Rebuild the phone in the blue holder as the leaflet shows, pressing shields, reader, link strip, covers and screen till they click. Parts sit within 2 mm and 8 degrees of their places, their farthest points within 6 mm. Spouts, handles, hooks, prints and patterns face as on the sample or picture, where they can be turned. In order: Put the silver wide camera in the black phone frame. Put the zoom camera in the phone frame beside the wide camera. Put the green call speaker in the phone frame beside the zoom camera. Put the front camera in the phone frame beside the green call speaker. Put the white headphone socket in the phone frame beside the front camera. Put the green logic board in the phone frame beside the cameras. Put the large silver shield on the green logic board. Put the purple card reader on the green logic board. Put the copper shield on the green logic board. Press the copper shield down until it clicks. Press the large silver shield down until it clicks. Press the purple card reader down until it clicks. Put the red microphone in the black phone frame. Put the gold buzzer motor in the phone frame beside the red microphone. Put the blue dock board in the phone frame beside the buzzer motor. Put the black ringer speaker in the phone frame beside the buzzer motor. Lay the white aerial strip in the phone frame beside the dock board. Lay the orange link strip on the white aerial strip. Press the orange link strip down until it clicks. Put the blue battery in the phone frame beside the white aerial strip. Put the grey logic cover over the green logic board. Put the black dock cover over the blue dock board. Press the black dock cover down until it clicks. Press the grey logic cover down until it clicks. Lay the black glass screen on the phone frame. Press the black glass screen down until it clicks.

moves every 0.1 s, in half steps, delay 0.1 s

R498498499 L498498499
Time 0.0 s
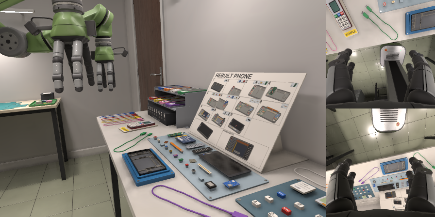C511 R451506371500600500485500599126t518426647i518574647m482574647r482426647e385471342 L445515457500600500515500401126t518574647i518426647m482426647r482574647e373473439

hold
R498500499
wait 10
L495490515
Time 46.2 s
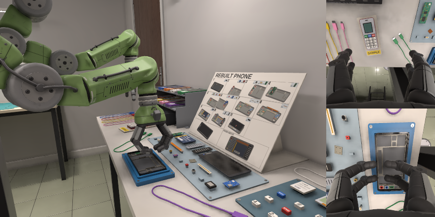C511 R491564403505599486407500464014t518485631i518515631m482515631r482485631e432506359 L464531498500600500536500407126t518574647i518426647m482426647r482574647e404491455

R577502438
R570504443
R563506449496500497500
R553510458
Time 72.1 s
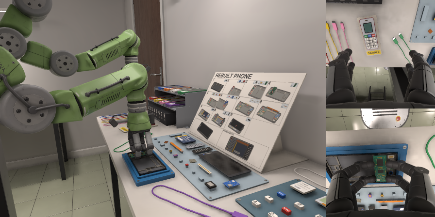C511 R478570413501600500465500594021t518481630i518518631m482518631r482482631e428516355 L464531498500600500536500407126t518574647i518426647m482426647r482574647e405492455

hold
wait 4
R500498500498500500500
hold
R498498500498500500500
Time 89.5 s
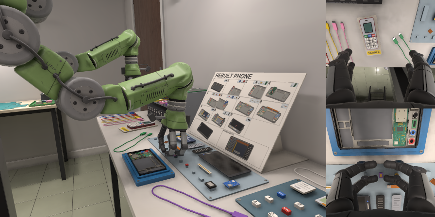C511 R503571411484598493463500593013t518485631i518514630m482514631r482486630e450514371 L464531498500600500536500407126t518574647i518426647m482426647r482574647e405492455

R498504498
R498502498
hold
hold
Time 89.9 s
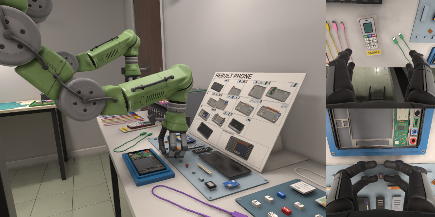C511 R503571411484598494463500593013t518485631i518514630m482514631r482486630e450515370 L464531498500600500536500407126t518574647i518426647m482426647r482574647e405492455

Rt500503500i500498500m500497500r500503500
Rt500506500i500495500m500495500r500505500
hold
Rt500505500i500495500m500495500r500505500
Rt500504500i500495500m500499500r500501500
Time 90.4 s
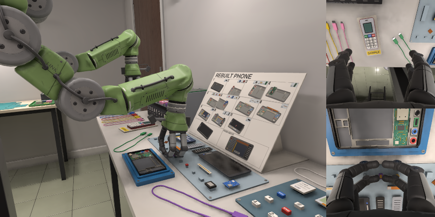C511 R503571411484598494463500593003t518491631i518510630m482510631r482490631e450515370 L464531498500600500536500407126t518574647i518426647m482426647r482574647e405492455

Rt500504499i500495500m500500499r500500499
Rt500499500i500499500m500498499r500502499
Rt500501498i500497498m500494497r500505497
Rt500500498i500498498m500495498r500505498
Rt500503497i500496496m500493496r500508496
Rt500502499i500497498m500493497r500507497
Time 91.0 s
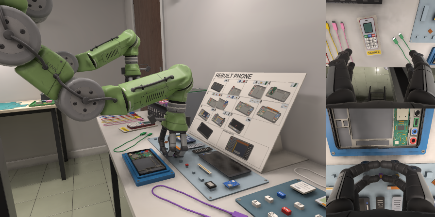C511 R503571411484598494463500593000t518493629i518506629m482510631r482490631e450515370 L464531498500600500536500407126t518574647i518426647m482426647r482574647e405492455

R498498498t500501500i500499500m500495498r500505498
R498490498
R494482499502502500500
R465480504506502499500i500499499
R432484507508500499500
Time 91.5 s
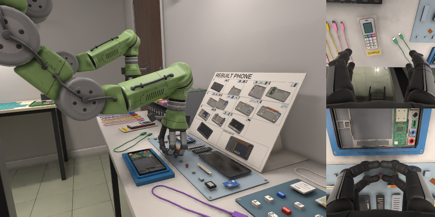C511 R502570411484598494464499593000t518493630i518506630m482510631r482490631e450514370 L464531498500600500536500407126t518574647i518426647m482426647r482574647e405492455

R414488508510498500500
R414492508512498500500
R428500507510500502500
R449506504508500501500
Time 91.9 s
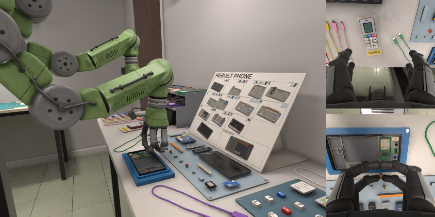C511 R484567414485599503463492593000t518493630i518506630m482510631r482490631e435518361 L464531498500600500536500407126t518574647i518426647m482426647r482574647e405492455

R475510502
R494512501
R498510500
R498506498
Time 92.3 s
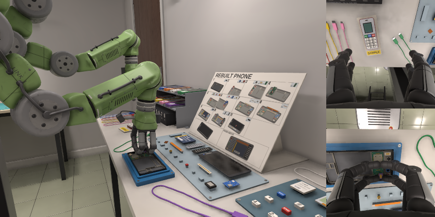C511 R479569415484599505463490592000t518493630i518506630m482510631r482490631e433520360 L464531498500600500536500407126t518574647i518426647m482426647r482574647e405492455

R498504498
hold
hold
hold
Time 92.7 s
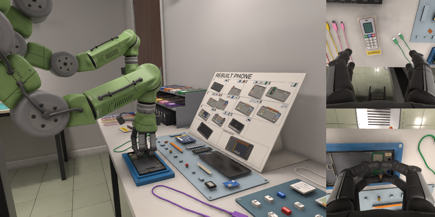C511 R479570414485599505463490592000t518493630i518506630m482510631r482490631e433520359 L464531498500600500536500407126t518574647i518426647m482426647r482574647e405492455

hold
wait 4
R500500500
hold
R498502500
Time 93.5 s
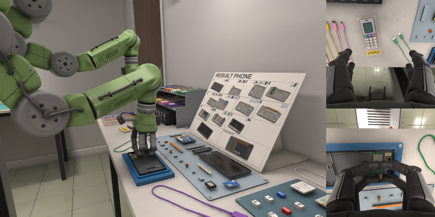C511 R479570415485599505463489592000t518493630i518506630m482510631r482490631e433520360 L464531498500600500536500407126t518574647i518426647m482426647r482574647e405492455

hold
hold
hold
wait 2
Rm500496498
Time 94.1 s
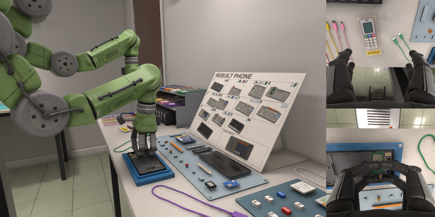C511 R479570415485599505463489592000t518493630i518506630m482510631r482489632e433520360 L464531498500600500536500407126t518574647i518426647m482426647r482574647e405492455

Rt500499500i500501500m500497499r500503498
Rt500496500i500504500m500501499r500500498
Rt500494501i500506501m500503500r500498499
Ri500506501m500504500r500497499
Rt500497500
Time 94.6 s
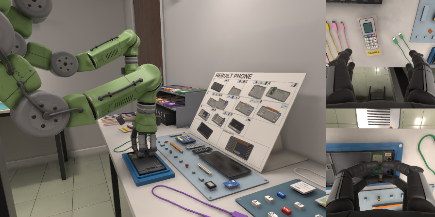C511 R479570415485599505463489592008t518488631i518511630m482511630r482488630e433520359 L464531498500600500536500407126t518574647i518426647m482426647r482574647e405492455

Rm500504501
hold
Rm500503501
hold
hold
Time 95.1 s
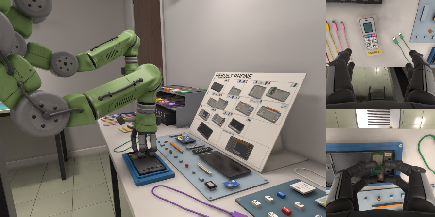C511 R479570415485599505463489592011t518486630i518513631m482514631r482486630e433520359 L464531498500600500536500407126t518574647i518426647m482426647r482574647e405492455

hold
Rm500501501
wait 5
Rm500500502
hold
hold
hold
hold
R498490498m500501501
R500482500t500497500i500503500m500504501r500497500
R506482515498508500500t500493500i500507500m500507499r500493500
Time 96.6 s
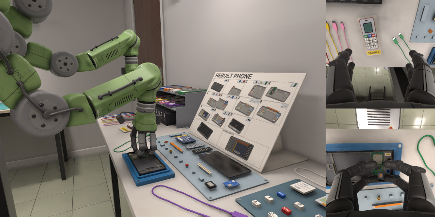C511 R479568415485599505463489592012t518486630i518514631m482515632r482486630e433519360 L464531498500600500536500407126t518574647i518426647m482426647r482574647e405492455

R513486533496516501500
R524490553496518501500m500504499
R530492568496520501500
R534494576496522501500
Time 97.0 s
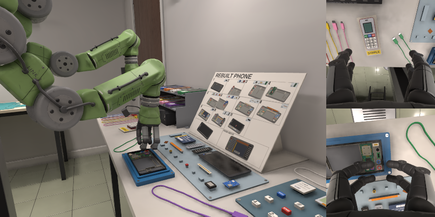C511 R484566426484599504476493597025t518479630i518520631m482520631r482480630e441517369 L464531498500600500536500407126t518574647i518426647m482426647r482574647e405492455

R536498579496522499500
R533500572496522499500
R528502563496522501500
R524506553496522501500
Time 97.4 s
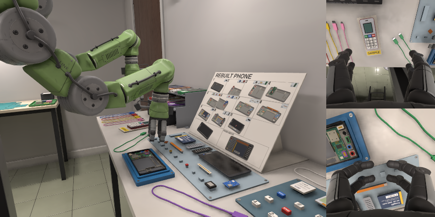C511 R491566442483599502492497600025t518479630i518520631m482520631r482479630e451512383 L464531498500600500536500407126t518574647i518426647m482426647r482574647e405492455

R519508544496522499500
R513510532498520500500
R511508522500514500500
R505504509500508500500
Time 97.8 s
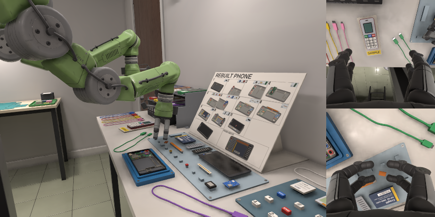C511 R495569450483599501507500600025t518479630i518520631m482520631r482479630e456508390 L464531498500600500536500407126t518574647i518426647m482426647r482574647e405492455

R500500500
hold
hold
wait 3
R498510498
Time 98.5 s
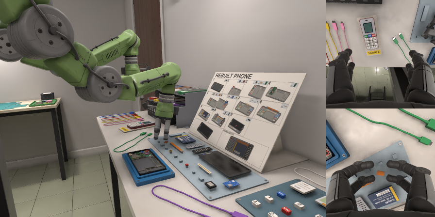C511 R495569450483599501508500600025t518479630i518520631m482520631r482479630e456508390 L464531498500600500536500407126t518574647i518426647m482426647r482574647e405492455

R498518498500498500500
R498518498
R500512498
R500506498
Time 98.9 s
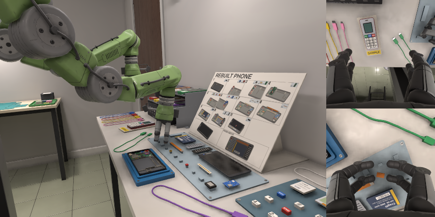C511 R495573450483598501507500600025t518479630i518520631m482520631r482479630e457509390 L464531498500600500536500407126t518574647i518426647m482426647r482574647e405492455

R500502498
R498502498
hold
hold
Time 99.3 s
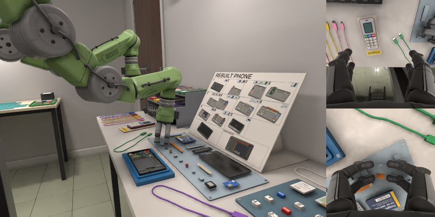C511 R495573450483599501507500600025t518479630i518520631m482520630r482480630e457509390 L464531498500600500536500407126t518574647i518426647m482426647r482574647e405492455

Rt500504500i500497500m500497500r500502500
Rt500506500i500495500m500495500r500505500
Ri500495500
Rt500504500i500495499m500495500r500504500
Ri500496500m500496501r500504501
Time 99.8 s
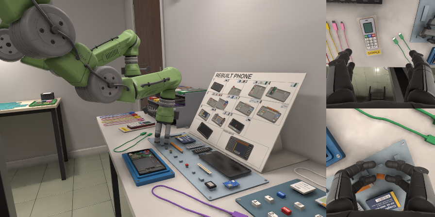C511 R495573450483599501507500600015t518485630i518516631m482516630r482484630e457509390 L464531498500600500536500407126t518574647i518426647m482426647r482574647e405492455

Rt500502500r500504500
Rt500498499i500499499m500498499r500502499
Rt500500498i500496497m500495497r500505497
Rt500502498i500493496m500492495r500508495
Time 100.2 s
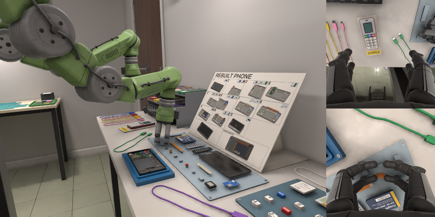C511 R495573450483599501507500600011t518486630i518513630m482515631r482484631e457509390 L464531498500600500536500407126t518574647i518426647m482426647r482574647e405492455

hold
Ri500496498
hold
hold
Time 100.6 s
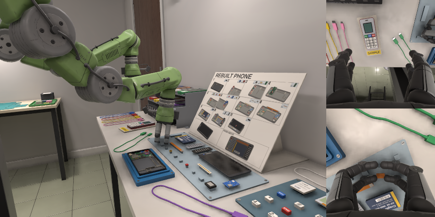C511 R495573450483599501507500600002t518488628i518506626m482515630r482484630e457509390 L464531498500600500536500407126t518574647i518426647m482426647r482574647e405492455

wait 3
R498484498
R497470493
R491470480502492500500
R480482462500486500500
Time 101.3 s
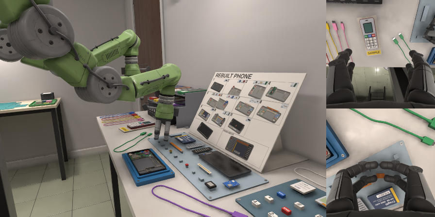C511 R494569449483599501505500600002t518488628i518506626m482515630r482484630e455509388 L464531498500600500536500407126t518574647i518426647m482426647r482574647e405492455

R469486442500482500500
R460488425500478500500
R453490415500478500500
R451492413498478500500
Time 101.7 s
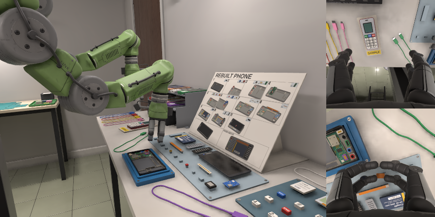C511 R488567436484599500492499600002t518488628i518506626m482515630r482484630e449514380 L464531498500600500536500407126t518574647i518426647m482426647r482574647e405492455

R457496418498478500500
R463498427498478500500
R470502438498478500500
R474504449498480500500
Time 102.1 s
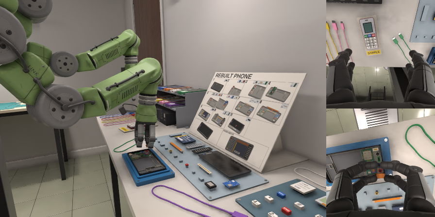C511 R478566418485599497474499596002t518488628i518506626m482515630r482484630e436518364 L464531498500600500536500407126t518574647i518426647m482426647r482574647e405492455

R480506462498482500500
R486508473500486500500
R492512487500492500500
R497514495
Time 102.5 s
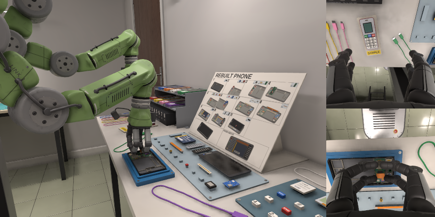C511 R475568412486599495464499593002t518488628i518506626m482515630r482484630e432518359 L464531498500600500536500407126t518574647i518426647m482426647r482574647e405492455

R500510500
R498508498
R498504498
Re502492502
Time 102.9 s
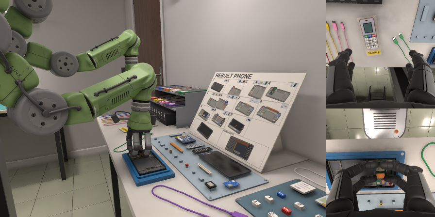C511 R475569412486599495464500593002t518488628i518506626m482515630r482484630e432519359 L464531498500600500536500407126t518574647i518426647m482426647r482574647e405492455

hold
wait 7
Ri500501501m500493496r500507496
Rt500497501i500506502m500497498r500503498
Rt500494502i500510504m500502500r500499500
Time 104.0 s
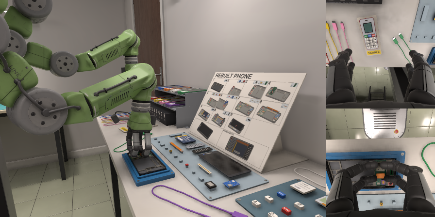C511 R475569412486599495464500593003t518488628i518507627m482515630r482484630e432518359 L464531498500600500536500407126t518574647i518426647m482426647r482574647e405492455

Rt500494502i500511503m500504500r500497500
hold
Ri500504501
hold
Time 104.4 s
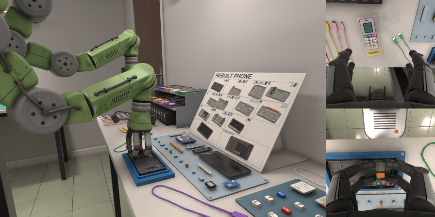C511 R475569412486599495464500593020t518482630i518518630m482519630r482481630e432518359 L464531498500600500536500407126t518574647i518426647m482426647r482574647e405492455

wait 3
R498490500
R498482500t500498500i500502500m500502500r500498500
R498482502t500492500i500508500m500508500r500492500
R497488504500500502500t500487500i500513500m500513500r500487500
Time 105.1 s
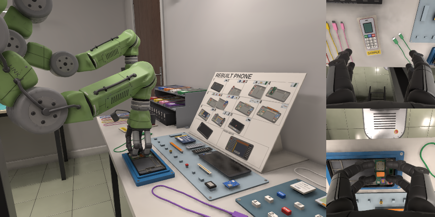C511 R475568412486599495464500593021t518482630i518518630m482519630r482481630e432518359 L464531498500600500536500407126t518574647i518426647m482426647r482574647e405492455

R497492506501500504500t500485505i500517507m500517507r500483507
R494490509501500504500t500485512i500519515m500518515r500482515
R494490511t500486515i500513514r500488514
R494490511502500502500i500508509m500508509r500492509
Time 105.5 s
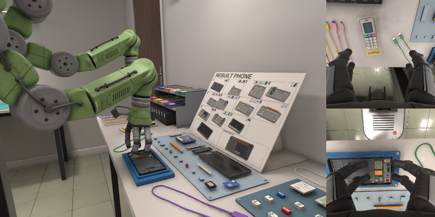C511 R474565414483598495464498593061t518463639i518540641m482540641r482460641e433516361 L464531498500600500536500407126t518574647i518426647m482426647r482574647e405492455

R494490511501500504500
R494490511i500501501
R494492511502502502500
R494494511501502504500
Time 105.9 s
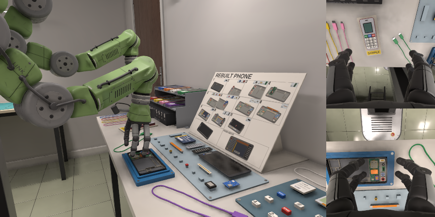C511 R473563416481598496464497593072t518456647i518544646m482544646r482456646e435516363 L464531498500600500536500407126t518574647i518426647m482426647r482574647e405492455

R494494511
R492494511501500504500
R492496509
R494496509502500502500
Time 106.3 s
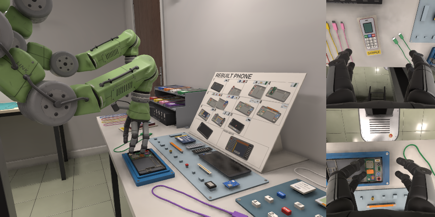C511 R472562419479598496465496593072t518456647i518544646m482544646r482456646e436515364 L464531498500600500536500407126t518574647i518426647m482426647r482574647e405492455

R494496509502500502500
R494498509499500504500
R497500506
R497502504502500502500
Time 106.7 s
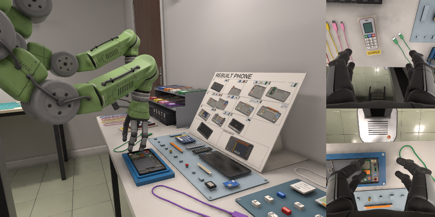C511 R471562421476597497465495593072t518456646i518544646m482544646r482456646e437515366 L464531498500600500536500407126t518574647i518426647m482426647r482574647e405492455

R498508500
R498516498
R498518498502500500500
R498516498504500503500
